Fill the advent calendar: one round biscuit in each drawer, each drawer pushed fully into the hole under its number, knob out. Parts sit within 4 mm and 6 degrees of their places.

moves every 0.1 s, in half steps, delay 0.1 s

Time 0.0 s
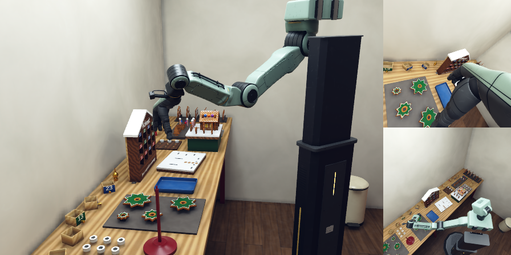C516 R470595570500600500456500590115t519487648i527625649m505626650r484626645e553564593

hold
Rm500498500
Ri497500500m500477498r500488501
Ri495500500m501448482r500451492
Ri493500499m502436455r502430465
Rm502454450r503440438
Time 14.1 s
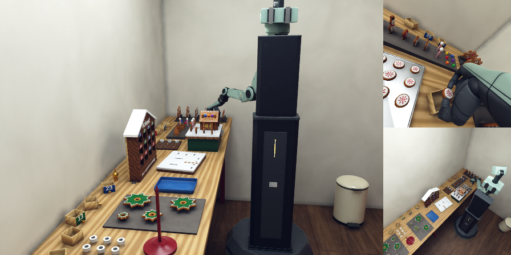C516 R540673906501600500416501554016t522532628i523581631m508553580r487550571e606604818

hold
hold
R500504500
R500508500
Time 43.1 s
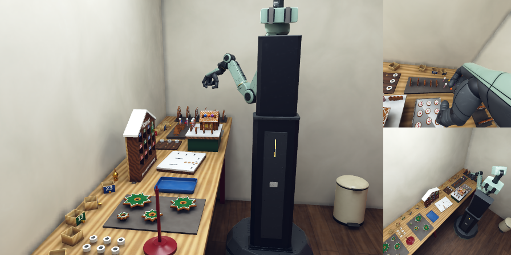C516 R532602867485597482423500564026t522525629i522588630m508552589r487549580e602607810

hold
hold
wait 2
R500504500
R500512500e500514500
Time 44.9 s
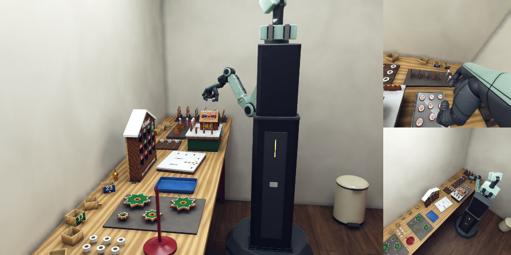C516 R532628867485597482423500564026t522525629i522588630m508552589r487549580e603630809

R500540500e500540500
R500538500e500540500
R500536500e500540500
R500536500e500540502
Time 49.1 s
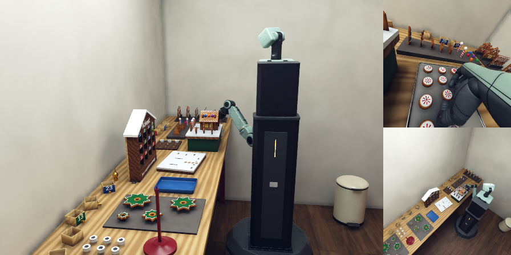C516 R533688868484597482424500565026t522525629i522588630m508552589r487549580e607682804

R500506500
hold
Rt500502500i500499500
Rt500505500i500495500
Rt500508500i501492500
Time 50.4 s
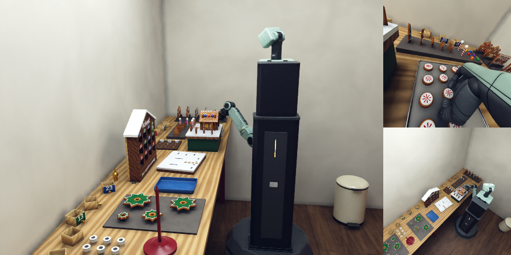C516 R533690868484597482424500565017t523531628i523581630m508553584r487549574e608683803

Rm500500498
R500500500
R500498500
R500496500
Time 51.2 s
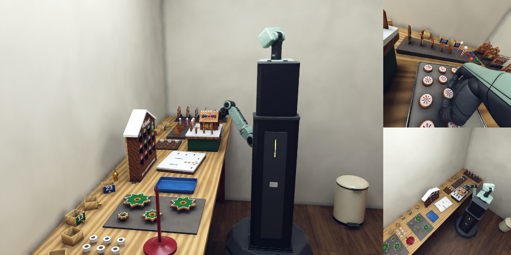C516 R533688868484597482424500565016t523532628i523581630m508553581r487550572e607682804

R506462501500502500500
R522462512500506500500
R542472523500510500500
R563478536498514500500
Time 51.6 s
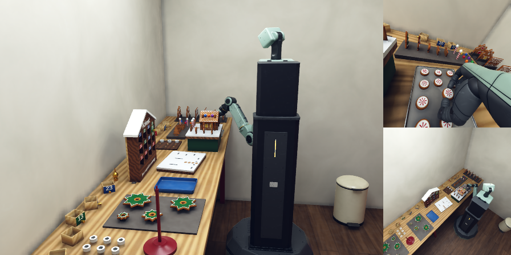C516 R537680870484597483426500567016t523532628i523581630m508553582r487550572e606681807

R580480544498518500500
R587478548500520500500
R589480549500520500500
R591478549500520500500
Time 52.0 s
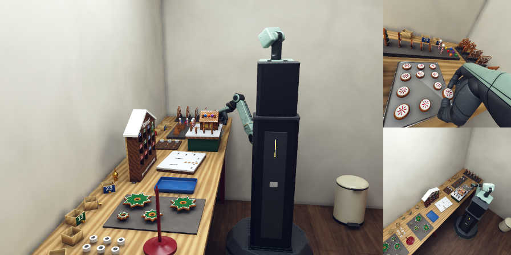C516 R554676880481597484436500577016t523532628i523581630m508553582r487550572e611681810

R591478549500522498500
R589476549500522498500
R586476546500520498500i501497499
R578478542500518498500t500503499
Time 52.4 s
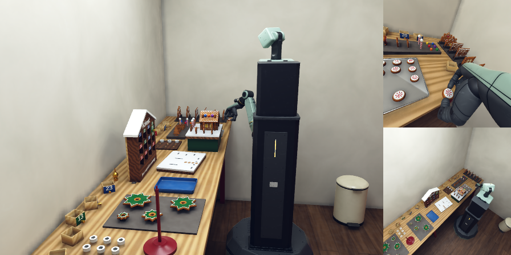C516 R574671891478597488450500587016t523532628i523581630m508553582r487550572e618679816

R565482537500516498500m500500499r500500499
R545488526500510498500i500497499
R527492515500506500500t500502500
R513496507
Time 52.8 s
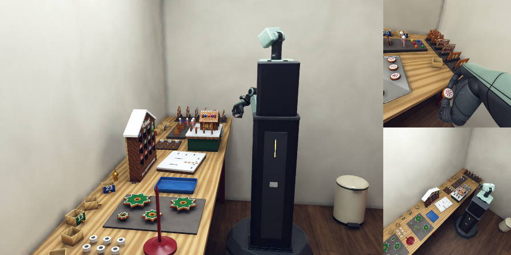C516 R587667898477597490459500591016t523532628i523581630m508553581r487550572e623677821

R503498503500502498500m500500501r500500501
R500500500
hold
hold
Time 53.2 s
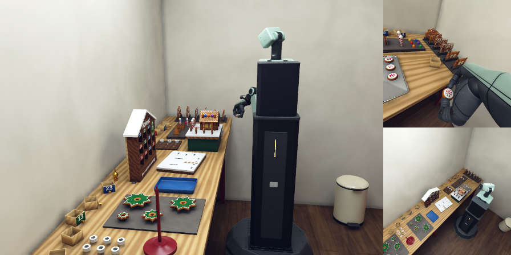C516 R588667899478597490460500592016t523532629i523581630m508553582r487550572e623677822

B498500500
B494500500
B489500500
B484500500
B480500499
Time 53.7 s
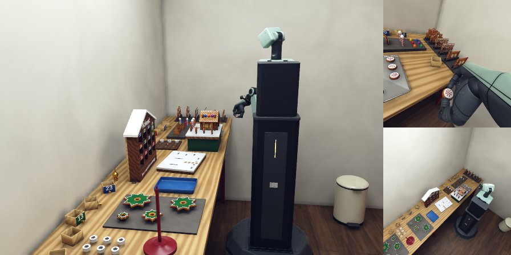C516 R588667896478597490460500592016t523532629i523581630m508553582r487550573e623677819

B476500499
B471500499
B467500500
B464500500
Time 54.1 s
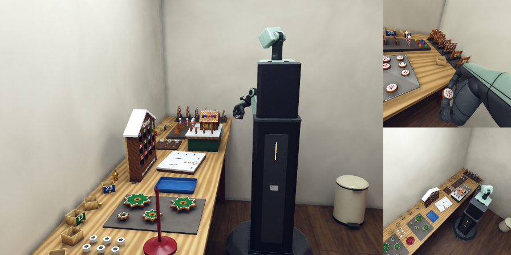C516 R586667886478597490460500592016t523532629i523581630m508553582r487550573e621677809

B460500499
B457500499
B454500499
B450500499
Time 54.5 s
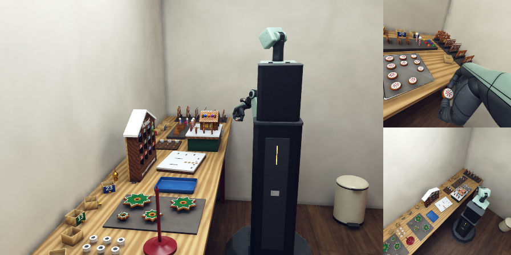C516 R584667868478597490461500592016t523532629i523581630m508553582r487550573e619677791

B447500499
B445500499
B443500499
B441500499
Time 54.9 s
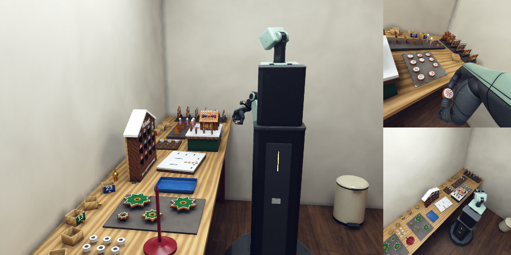C516 R580667845478597491461500592016t523532629i523581630m508553582r487550573e615677768

B439500499
B437500499
B436500499
B435500499
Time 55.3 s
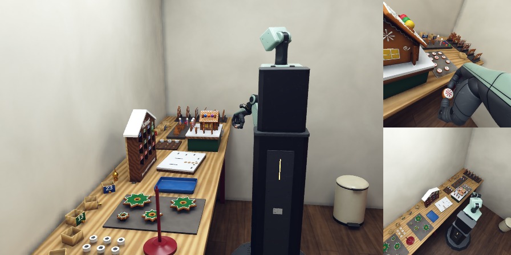C516 R576667818478597491461500592016t523532629i523581630m508553582r487550573e611677741

B435500499
B435500499
B435500499
B435500498
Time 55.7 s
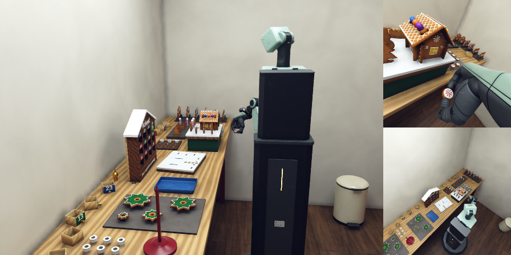C516 R572667790478597491461500592016t523532629i523581630m508553582r487550573e606677712

B436500498
B437500499
B438500499
B440500499
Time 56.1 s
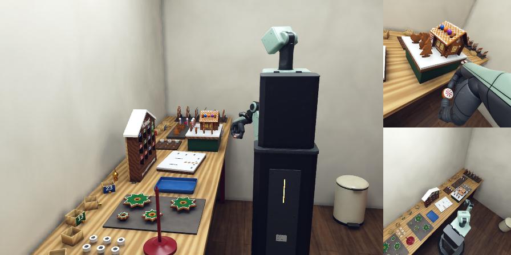C516 R567667761478597491462500592016t523532629i523581630m508553582r487550573e601677684

B442500499
B444500499
B447500499
B450500499
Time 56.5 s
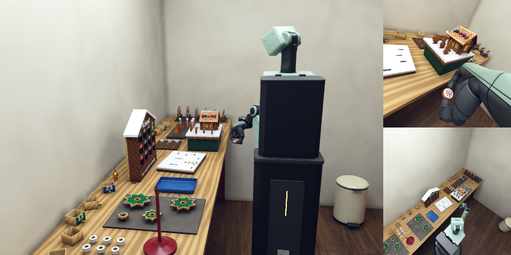C516 R563667735478597491462500592016t523532629i523581630m508553582r487550573e597677658

B452500499
B455500499
B459500499
Rt500502499i500498500 B463500499
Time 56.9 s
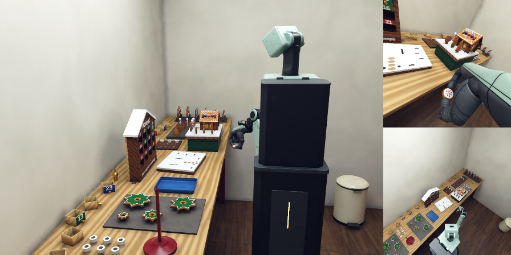C516 R560667714478597491462500593016t523532629i523581630m508553582r487550573e593677636

B467500500
B471500500
B474500500
B479500499
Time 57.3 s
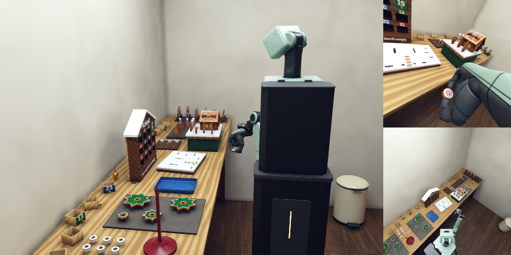C516 R557667699478597491462500593016t523532628i523581631m508553582r487550573e590677622

B483500499
B488500500
B492500500
hold
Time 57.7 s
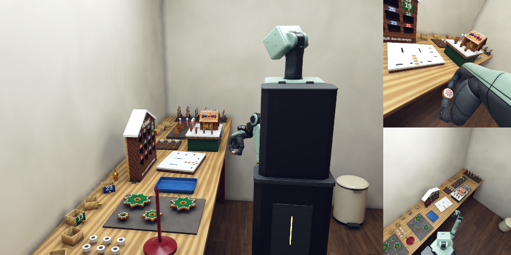C516 R556667691478597491463500593016t523532628i523581631m508553582r487550573e589677614

hold
hold
hold
hold
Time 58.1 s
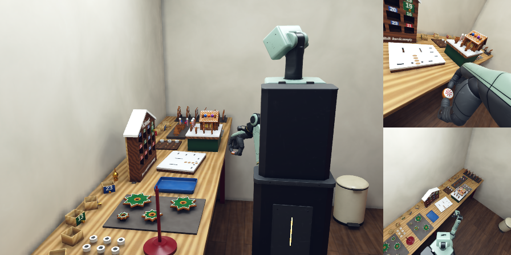C516 R556667691478597491463500593016t523532628i523581631m508553582r487550573e589677613

R484500490500498500500
R467500482500496500500
R453500474500496500500
R442500467500494500500
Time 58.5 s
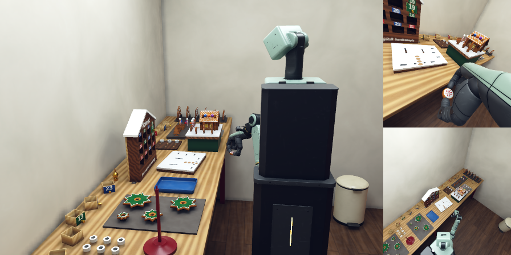C516 R553667689478597491461500592016t523532628i523581631m508553582r487550573e588677612

R428500460500492500500
R417500453500490500500
R410500449500490500500
R408500448500490502500
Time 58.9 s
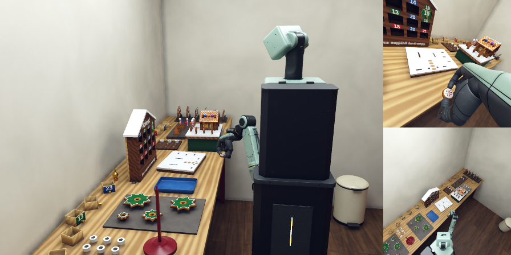C516 R537667680479597490456500590016t523532628i523581631m508553582r487550573e581679608

R408500448500490502500
R408500448500490500500
R408500448500490500500i501497499
R408500448500490502500t500503499
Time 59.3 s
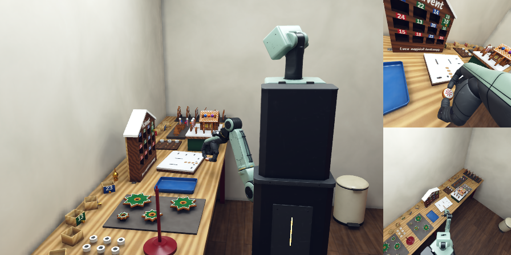C516 R516667668480597488449500586016t523532628i523581631m508553582r487550573e572679603

R408500448500490502500m500500499r500500499
R408498448500490502500i500496499
R408500448500490502500
R408500448500490502500
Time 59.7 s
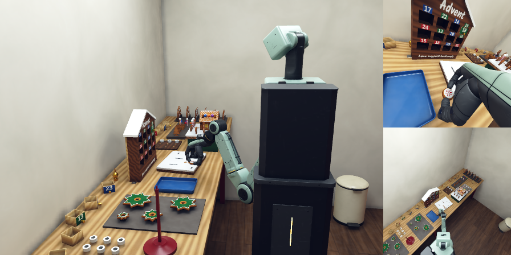C516 R495667656481597486443500582016t522532628i523581631m508553581r487550572e563678600

R408498448500490502500
R410498449500490500500
R408500448500490500500
R408500448500490502500
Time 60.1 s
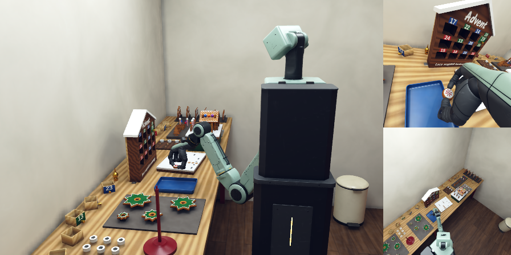C516 R474667645482597485437500577016t522532628i523581631m508553581r487550572e552675596

R408498448500490502500
R410498449500490502500
R410498449501490502500
R408498448501490502500
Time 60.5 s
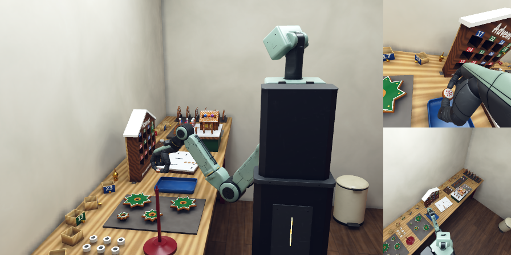C516 R453667633483597483431501572016t522532628i523581631m508553581r487550572e541671593

R408498448500490502500
R408498448500490502500
R407498450500490502500
R409498451501490502500
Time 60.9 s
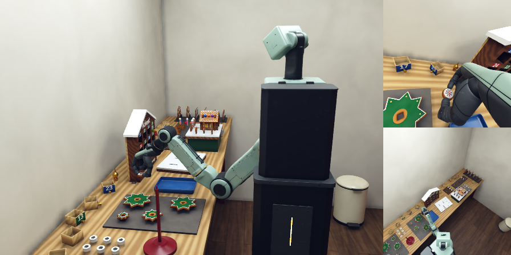C516 R432667621485597482425501566016t522532628i523581631m508553581r487550572e530664589

R409498451501490502500
R408498448500490502500
R408498448500490502500
R409498451500492502500
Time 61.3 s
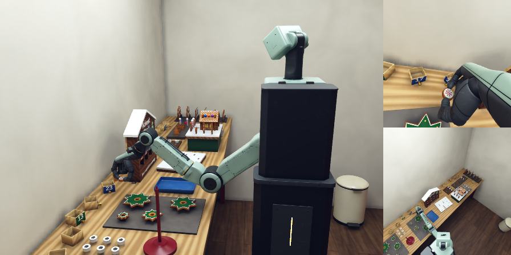C516 R412667609487597481420501560016t522532628i523581631m508553581r487550572e518654585

R412498454501492504500
R418500457501492504500
R429502462500492502500
R438502468500494502500
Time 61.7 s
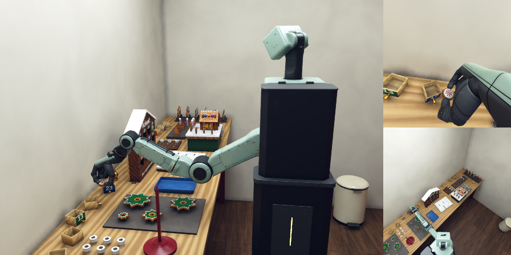C516 R392667598488597480416501554016t522532628i523581631m508553581r487550572e507639581

R452508478501496504500
R470516487
R486524497500500502500
R495526503t500502500i501497499
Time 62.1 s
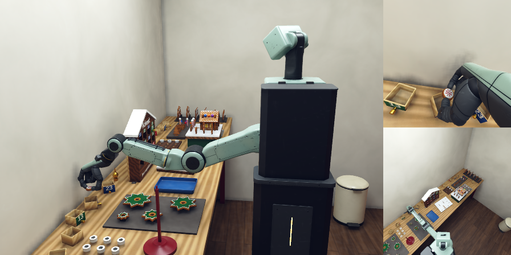C516 R381669592488597479414500551016t522532628i523581631m508553581r487550572e500628578

R501522504
Rm500500501r500500501
hold
R500498500
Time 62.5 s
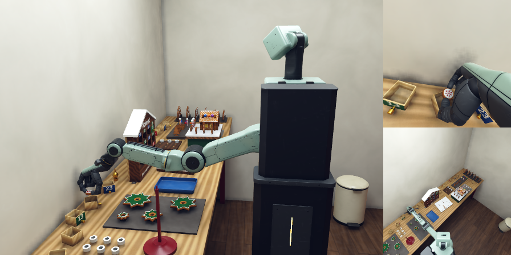C516 R381673592488597479414500551016t522532629i523581631m508553581r487550572e500628579

hold
R500502500
R500504502
R499510504
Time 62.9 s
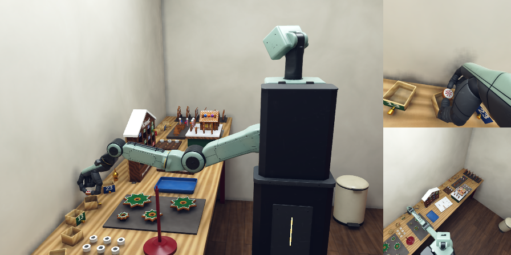C516 R381674592488597479414500551016t522532629i523581631m508553582r487550573e500628579

R499518506500498500500
R501524504
R500524502
R500522502
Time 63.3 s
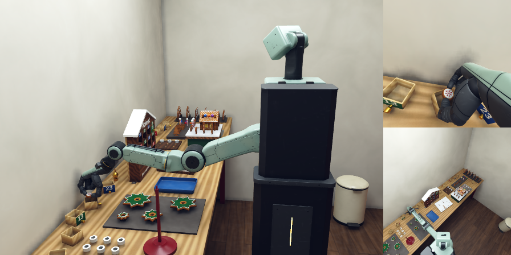C516 R380678593488597479413500550016t522532629i523581631m508553582r487550573e500628579

R500514500
R502508500
hold
Rt500501500i500498499
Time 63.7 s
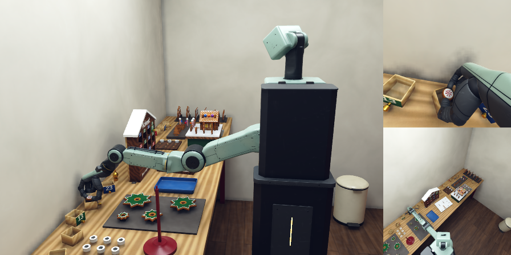C516 R380681593488597479413500550016t522532629i523581631m508553582r487550573e500628579

Rt500501500i500499500
Rt500499500i500501500
hold
Rt500499500i500501500
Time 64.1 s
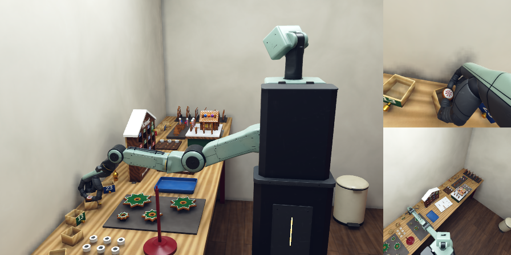C516 R380681593488597479413500550018t522530629i523582631m508553582r487550573e500628579

Rt500498500i500501500
Rt500496500i500504500
hold
Rt500499500i500502500
hold
